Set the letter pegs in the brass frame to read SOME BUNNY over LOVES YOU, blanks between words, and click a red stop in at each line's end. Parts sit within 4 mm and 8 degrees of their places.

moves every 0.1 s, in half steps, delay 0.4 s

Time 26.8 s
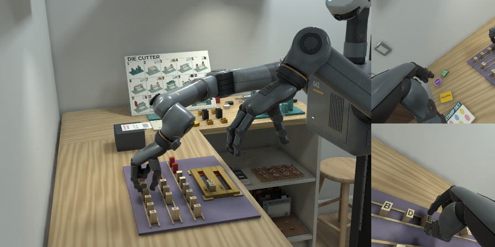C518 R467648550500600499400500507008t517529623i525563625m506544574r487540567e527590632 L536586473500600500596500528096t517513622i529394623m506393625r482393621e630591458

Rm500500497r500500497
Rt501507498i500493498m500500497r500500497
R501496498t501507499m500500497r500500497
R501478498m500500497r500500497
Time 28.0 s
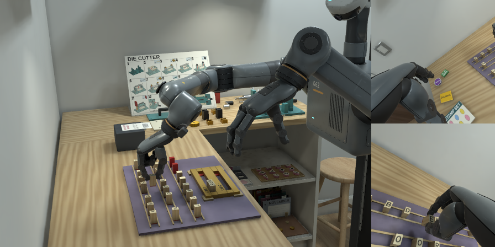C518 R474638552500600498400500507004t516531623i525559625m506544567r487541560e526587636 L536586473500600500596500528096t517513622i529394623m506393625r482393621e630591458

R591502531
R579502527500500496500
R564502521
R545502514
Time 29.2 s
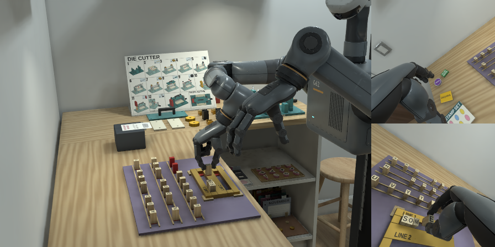C518 R513638565503600499400503505004t516531623i525559625m506544567r487541559e529587654 L536586473500600500596500528096t517513622i529394623m506393625r482393621e630591458

R499532497t503506499
R501526498
R502520497t502505499i500495499
R501514498t500502500i500498500
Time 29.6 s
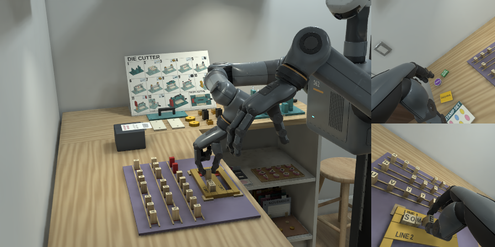C518 R513643565502600499400502507004t516531623i525559625m506544567r487541559e529588654 L536586473500600500596500528096t517513622i529394623m506393625r482393621e630591458

R500508500t499500500i500501500
R500504500t499499500
Rt499498499i500502499
Rt500497500i500502500
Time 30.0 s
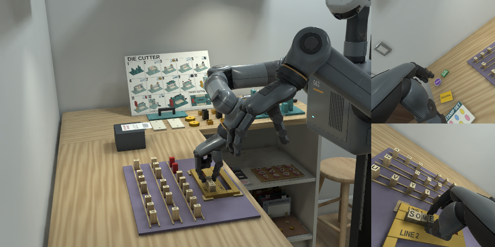C518 R513648565502600499400502507005t517531624i525559625m506544567r487541559e529591653 L536586473500600500596500528096t517513622i529394623m506393625r482393621e630591458

R500500500t500495500i500506500m500500501r500500501
Rt501497500m500500504r500499504
Rt500499500m500500506r500499505
R500496500t500501500m500500505r500499505
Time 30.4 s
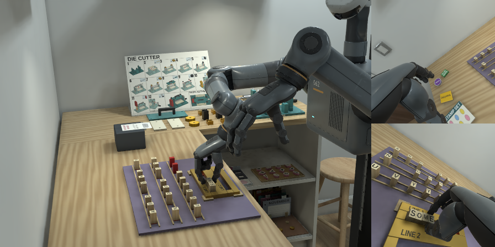C518 R513649565501600499400502507007t516529623i525561625m506544567r487541559e529592653 L536586473500600500596500528096t517513622i529394623m506393625r482393621e630591458

R500476500t500501500m500500504
R495458501r500500502
R467464506
R436480512
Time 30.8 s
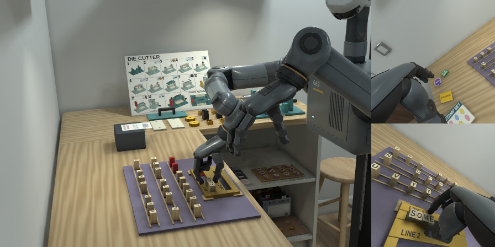C518 R513649565502600499400502507013t516525624i525566625m506544572r487540564e529592653 L536586473500600500596500528096t517513622i529394623m506393625r482393621e630591458

R427494516
R432504514500502500500
R448506510
R467502506499500502500
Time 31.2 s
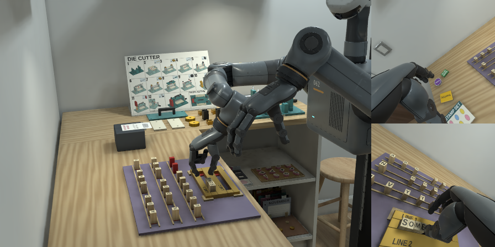C518 R508642565501600499400501507013t516526624i525566625m506544575r487540566e529588654 L536586473500600500596500528096t517513622i529394623m506393625r482393621e630591458

R485500503
hold
hold
hold
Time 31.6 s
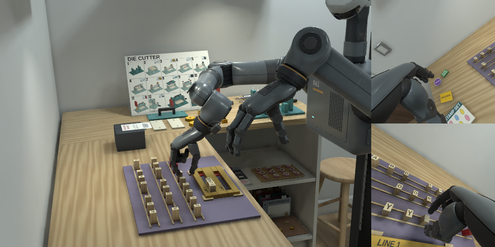C518 R494643568502600499400502508013t516526624i525567625m506544575r487540566e529587656 L536586473500600500596500528096t517513622i529394623m506393625r482393621e630591458

R500500500
R500508500
R500520500502498501500
R500526500t500505500i499494500
R500524500
R500518500t500505500i499494500
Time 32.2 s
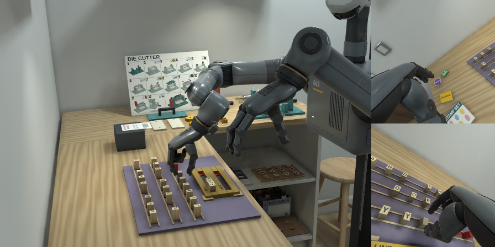C518 R493643568501600499400501508013t516526624i525567625m506544575r487540566e529587656 L536586473500600500596500528096t517513622i529394623m506393625r482393621e630591458

R500512500t500504500i499493500
Rt501501500i500497499
Rt501505498i499494497m500500498r500500499
Rm500500497r500500497
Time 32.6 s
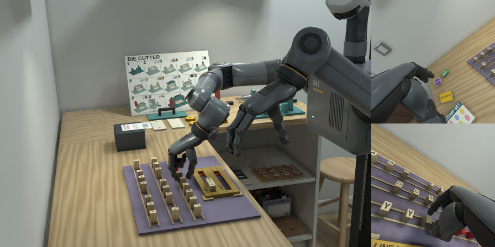C518 R493648568501600500400501507007t516530624i525562625m506544575r487540566e529589656 L536586473500600500596500528096t517513622i529394623m506393625r482393621e630591458

Rt501507498i499494498m500500497
Rm500500497r500500497
R502488501
R502464501m500500497r500500497
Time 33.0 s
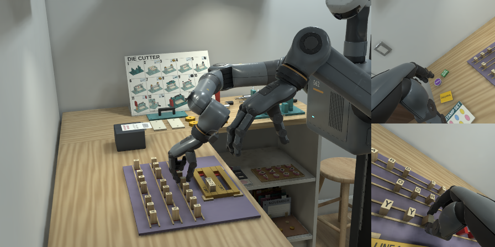C518 R493649568501600500400501507005t516530624i525559625m506544574r487540566e529590655 L536586473500600500596500528096t517513622i529394623m506393625r482393621e630591458

R515448502499500502500
R543446501e501484510
R564460504500498500500m500500498r500501499
R571484504
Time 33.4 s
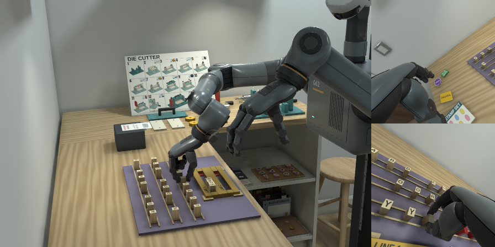C518 R493648568501600500400501507004t516531623i525559625m506544570r487540562e529589656 L536586473500600500596500528096t517513622i529394623m506393625r482393621e630591458

R563500503
R545504502502500501500
R527502501
R512500500
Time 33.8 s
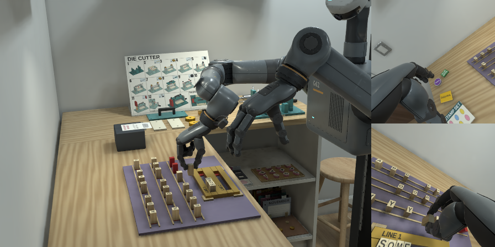C518 R501638569500600499400500506004t516531623i525559625m506544568r487540560e529586658 L536586473500600500596499528096t517513622i529394623m506393625r482393621e630591458

hold
hold
R498518499501500498500
R498536499
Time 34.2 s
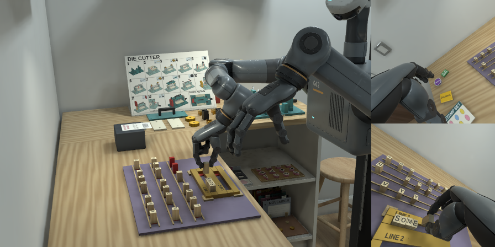C518 R512638569499600500400499506004t516531623i525559625m506544567r487541560e529586658 L536586473500600500596500528096t517513622i529394623m506393625r482393621e630591458

R498540499
R501532498498502499500
R502526497
R502520497500500500500t501504500i499495499
